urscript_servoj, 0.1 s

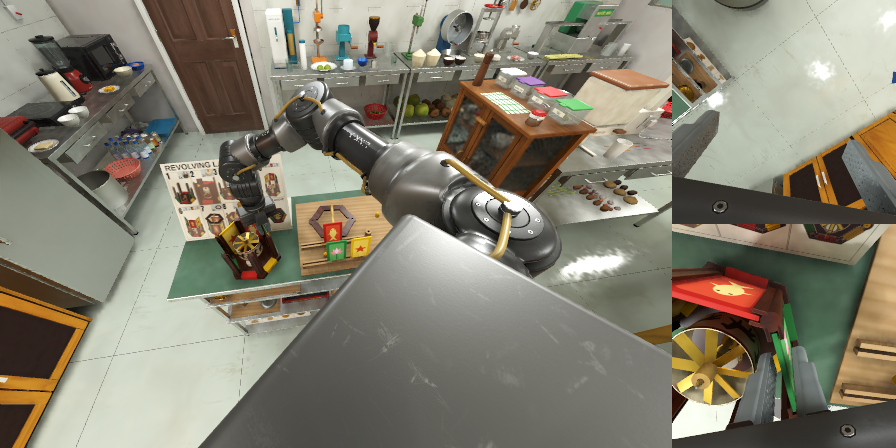R joints 90 23 -121 74 -60 8 -19, 594 -256 130, 0 0 -100, -31 -95 0, 16. L joints -31 140 37 100 -76 40 134, 483 409 498, 0 0 -100, 0 100 0, 110. Torso joints 917. Base. Head -49 51. Camera 100 -58 747, 41 -48 -78, -76 -65 0
servoj([1.5683, 0.4016, -2.1073, 1.2974, -1.0518, 0.1356, -0.3247]) # right
rq_move(218) # right
servoj([-0.5371, 2.4445, 0.6523, 1.7431, -1.3302, 0.6902, 2.3429]) # left
rq_move(0) # left
set_torso([0.917])
set_base([0.000, 0.000, 0.0000])
set_head([-0.8630, 0.8915])

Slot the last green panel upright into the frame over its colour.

servoj([1.5766, 0.4070, -2.1045, 1.3092, -1.0583, 0.1354, -0.3201]) # right
servoj([-0.5367, 2.4443, 0.6527, 1.7442, -1.3303, 0.6901, 2.3438]) # left
set_base([0.000, 0.000, 0.0002])
